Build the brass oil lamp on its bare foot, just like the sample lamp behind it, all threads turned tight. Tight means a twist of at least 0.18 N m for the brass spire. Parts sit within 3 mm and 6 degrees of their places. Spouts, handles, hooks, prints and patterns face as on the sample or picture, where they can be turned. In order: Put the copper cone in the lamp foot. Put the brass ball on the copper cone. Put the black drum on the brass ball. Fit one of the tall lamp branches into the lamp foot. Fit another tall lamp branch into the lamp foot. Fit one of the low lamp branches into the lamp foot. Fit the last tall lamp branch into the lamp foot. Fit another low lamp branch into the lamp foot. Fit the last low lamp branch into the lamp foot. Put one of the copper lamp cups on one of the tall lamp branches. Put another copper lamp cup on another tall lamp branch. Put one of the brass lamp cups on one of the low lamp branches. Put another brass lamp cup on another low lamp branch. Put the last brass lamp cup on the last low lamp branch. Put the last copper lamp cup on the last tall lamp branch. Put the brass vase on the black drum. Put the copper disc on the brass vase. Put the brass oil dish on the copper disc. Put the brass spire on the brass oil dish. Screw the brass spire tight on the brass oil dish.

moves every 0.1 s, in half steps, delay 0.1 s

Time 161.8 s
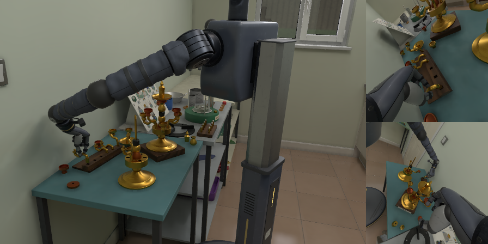C519 R516563627500600500417500445024t515519624i515574625m506544574r490540566l479540559e611519664 L394647553500600492459493409000t515465624i516444626m507456564r491459557l479460552e436564491

hold
L502498498
L504490494t502484495r500499499l500499500
L510482484
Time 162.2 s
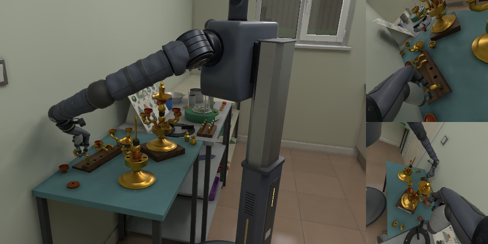C519 R516563627500600500417500445024t515519624i515574625m506544574r490540566l479540559e611519664 L395646553500600492458493409001t515465624i516444626m507455563r490459557l478459551e436564490

L526486458500498502500
L545492434502496502500
L561490423502490502500
L573482425502484502500
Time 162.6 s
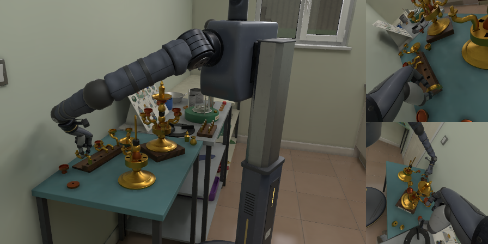C519 R516563627500600500417500445024t515519624i515574625m506544574r490540566l479540559e611519664 L405643539499600492464492407001t515465624i516444626m507455563r490458556l478458551e439559471

L583472437502480504500
L589462453502474504500
L592452471500470502500
L592444485500468500500
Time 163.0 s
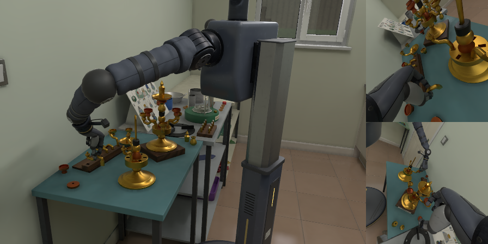C519 R516563627500600500417500445024t515519624i515574625m506544574r490540566l479540559e611519664 L421636530497600492480492402001t515465624i516444626m507455563r490458556l478458551e446545451

L586442499502466500500
L578448507502468502500
L560466511502476500500
L544488508500486500500
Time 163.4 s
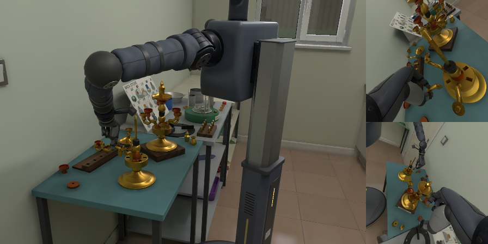C519 R516563627500600500417500445024t515519624i515574625m506544574r490540566l479540559e611519664 L437626530497600493502493400001t515465624i516444626m507455563r490458556l478458551e451535443

L528506506
L520514502500498498500
L512510500
hold
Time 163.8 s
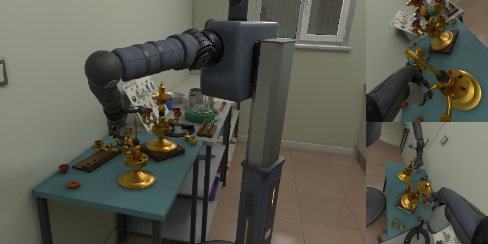C519 R516563627500600500417500445024t515519624i515574625m506544574r490540566l479540559e611519664 L442627531498600493505493400001t515465624i516444626m507455563r490458556l478458551e451536443

hold
hold
L498504500498502500500
L496508498
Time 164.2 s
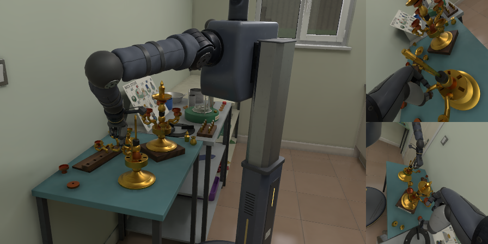C519 R516563627500600500417500445024t515519624i515574625m506544574r490540566l479540559e611519664 L442628531498600492504492400001t515465624i516444626m507455563r490458556l478458551e451536443

L498506498498502502500
L500504500
L502504500
L500506500
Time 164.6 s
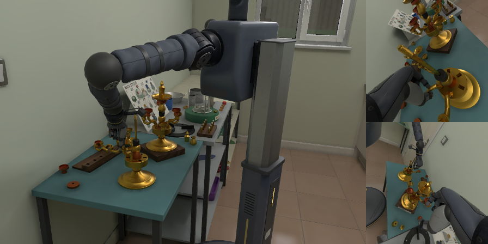C519 R516563627500600500417500445024t515519624i515574625m506544574r490540566l479540559e611519664 L442629531497600491503492400001t515465624i516444626m507455563r490458556l478458551e450537444

L500506500
L500506500
L500504500
hold
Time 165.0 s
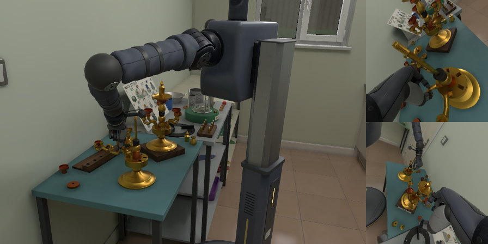C519 R516563627500600500417500445024t515519624i515574625m506544574r490540566l479540559e611519664 L442630531497600492503492400001t515465624i516444626m507455563r490458556l478458551e450538444

hold
L500506500
L500512500
L500516500t503483494i503516494r500499499
L500516500t502487496i502512496r500499500
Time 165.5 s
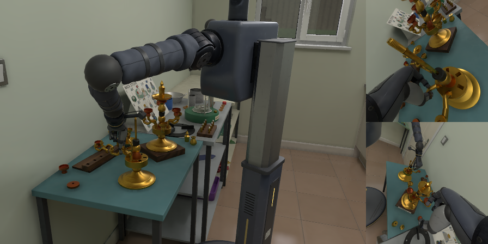C519 R516563627500600500417500445024t515519624i515574625m506544574r490540566l479540559e611519664 L442632531497600492503492400001t515465624i516444626m507455563r490458556l478458551e450539445

L500510500t501496499i501504499
Lt500501500i500499500r500501500
L500500500t500502500i500498500
Lt499503500i499497500
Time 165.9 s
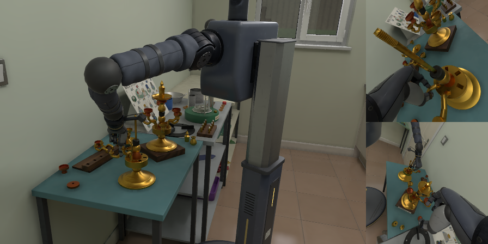C519 R516563627500600500417500445024t515519624i515574625m506544574r490540566l479540559e611519664 L442634531497600492503492400003t515467625i516442626m507455563r490458556l478458551e450540445

Lt500504500i499496500
Lt500504500i499494499m500501505r500501504l501502502
Lt500501500m500501504l500501502
Lm500501507r500501507l500502505
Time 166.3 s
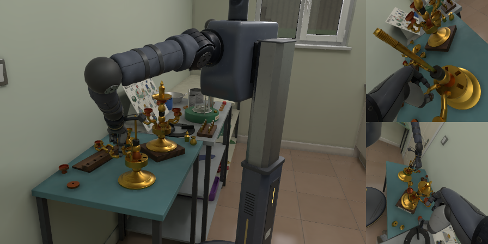C519 R516563627500600500417500445024t515519624i515574625m506544574r490540566l479540559e611519664 L442634531497600492503492400010t515471625i515437625m507456566r490459558l479459552e450540445

Li500499500l500500504
L500498500m500499504r500500504l500500502
L498488500m500500502l500500502
L492476502m499500502r500500502
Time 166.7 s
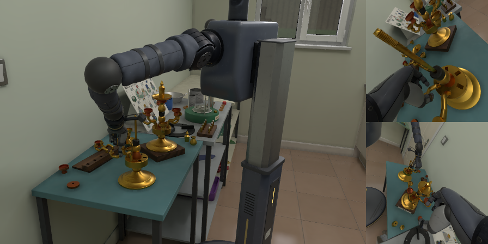C519 R516563627500600500417500445024t515519624i515574625m506544574r490540566l479540559e611519664 L442634531497600492503492400010t515471625i515435625m507456571r490460564l478460556e450539445

L480470514500502502500m499500502
L468470528502504504500m500500502l501500501
L454474541502508506500l501501502
L437482545502510508500m500500501l500500501e478518530
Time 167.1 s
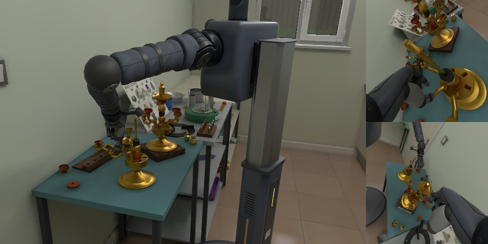C519 R516563627500600500417500445024t515519624i515574625m506544574r490540566l479540559e611519664 L435627536494600493500493400010t515471625i515435625m506457574r490460566l479461559e448540447

L420498539504512510500l500500501
L408514529504512512500
L412528515504510510500
L420534505504508510500
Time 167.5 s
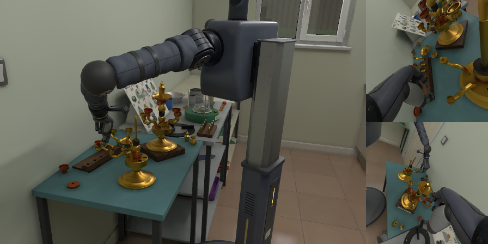C519 R516563627500600500417500445024t515519624i515574625m506544574r490540566l479540559e611519664 L419628543487599495493494400010t515471625i515435625m506457574r490460566l479461560e444546454

L440532497
L464524494502502504500
L484510496
L494502498500502502500
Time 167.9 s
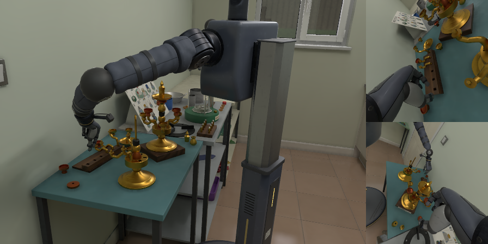C519 R516563627500600500417500445024t515519624i515574625m506544574r490540566l479540559e611519664 L407634542483599498490496401010t515471625i515435625m506457574r490460566l479461560e443549457

hold
hold
hold
R500490500e500488500 L502490500e498488500
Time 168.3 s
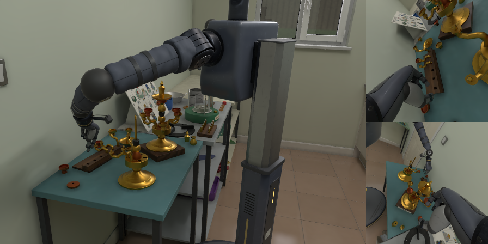C519 R516563627500600500417500445024t515519624i515574625m506544574r490540566l479540559e611519664 L407634542483598498490496401010t515471625i515435625m506457574r490460566l479461560e443549457

R500474500e500472500 L502474500e498472500
R500458500e500462500 L500458500e500460498
R502448500e500458500 L500448500e502456496
R502452500e500458500 L500452500e500456498
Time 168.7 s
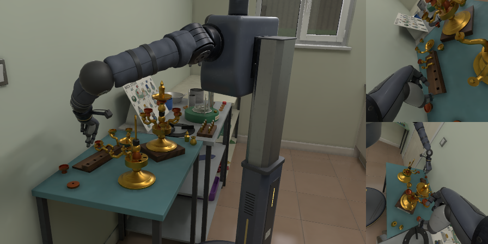C519 R516553627500600500417500445024t515519624i515574625m506544574r490540566l479540559e611512664 L407625542482598498490496401010t515471625i515435625m506457574r490460566l479461560e442542457

R500458500e500460500 L500460498e500458500
R500462500e500460500 L500462500e500460500
R500462500e500460500 L500462500e500460500
R500468500e500462500 L500468500e500464502
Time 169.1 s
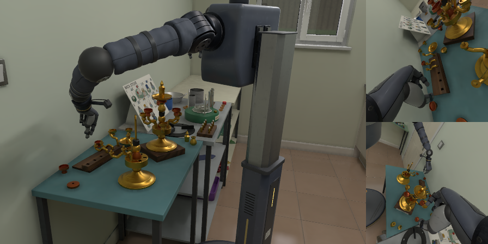C519 R516545627500600500417500445024t515519624i515574625m506544574r490540566l479540559e611503664 L407616542483598498490496401010t515471625i515435625m506457574r490460566l479461560e442533457

R500482500e500472500 L500482500e500474504
hold
hold
hold
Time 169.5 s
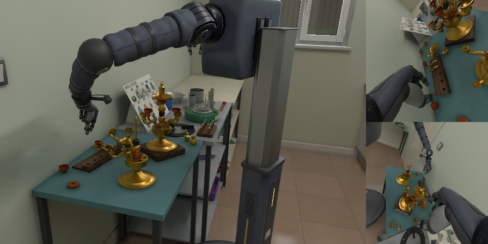C519 R516544627500600500417500445024t515519624i515574625m506544574r490540566l479540559e611499664 L407615542483598497490496401010t515471625i515435625m506457574r490460566l479461560e442530458

hold
hold
B500500493
B500500479
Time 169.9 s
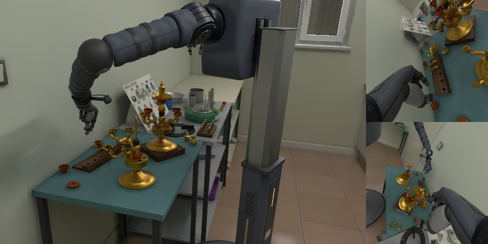C519 R517544627500600500416500445024t515519624i515574625m506544574r490540566l479540559e611499664 L407615543483598498489496401010t515471625i515435625m506457574r490460566l479461560e442530458

R502500500 B500500460
L502498504 B500500446
L504498506 B500500438
B500500437
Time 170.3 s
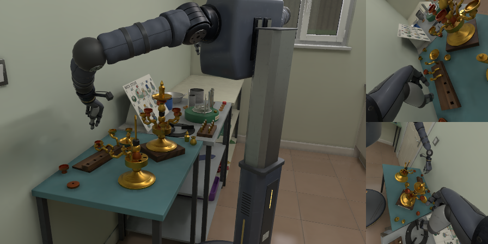C519 R531544632500600500409500458024t515519624i515574625m506544574r490540566l479540559e630499655 L410615565483598500475496403010t515471625i515435625m506457574r490460566l479461560e432530476

R502498500 B500500442
R500498498 B500500453
B500500470
B500500488
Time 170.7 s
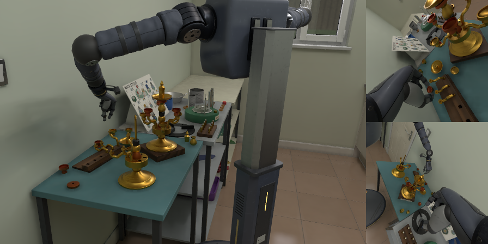C519 R546544635500600500404500472024t515519624i515574625m506544574r490540566l479540559e647500643 L417615587483598503461495408010t515470625i515435625m506457574r490460566l479461560e425530495

R496500498 L496500496
hold
hold
R500500500
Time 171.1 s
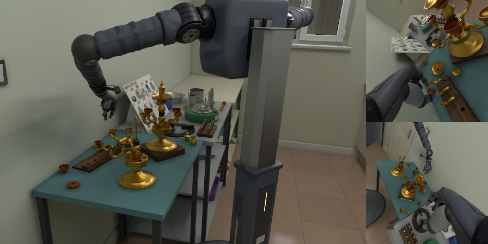C519 R545544635500600500404500472024t515519624i515574625m506544574r490540566l479540559e647500643 L416615586483598503461496408010t515470625i515435625m506457574r490460566l479461560e425530495

hold
hold
hold
L500502502
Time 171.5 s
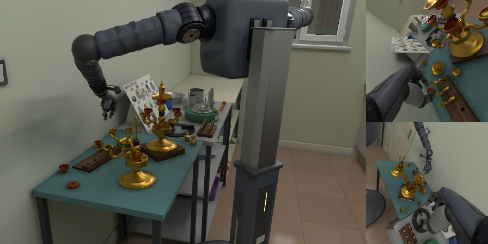C519 R545544635500600500404500471024t515519624i515574625m506544574r490540566l479540559e647499643 L416615586483598503461496408010t515471625i515435625m506457574r490460566l479461560e425530495

L502510510
L506520524
L509536546500502500500
L511548562500504500500
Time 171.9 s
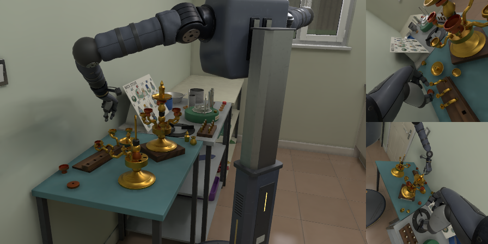C519 R545544635500600500404500471024t515519624i515574625m506544574r490540566l479540559e647499643 L417619591483598503461496408010t515470625i515435625m506457574r490460566l479461560e425534500

L511556562
L509556550
L506548528
L502534510
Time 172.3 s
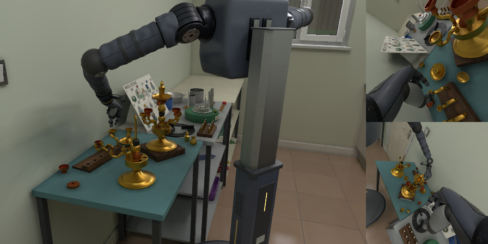C519 R545544635500600500404500472024t515519624i515574625m506544574r490540566l479540559e647499643 L419631602483599503459495409010t515470625i515435625m506457574r490460566l479461560e428544512

L502518502
hold
hold
hold
